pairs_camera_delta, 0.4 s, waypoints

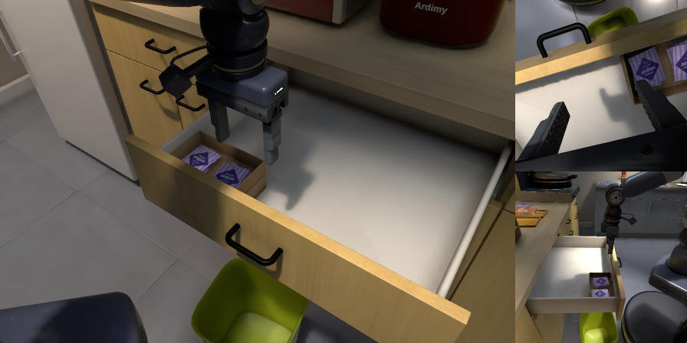R -16 -40 570, 5 70 71, -80 -39 45, 75. Camera 568, -5 -71 -70

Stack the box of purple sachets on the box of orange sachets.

position x=+1 y=+0 z=-2 rotation rx=-0.3 ry=+0.0 rz=+0.0
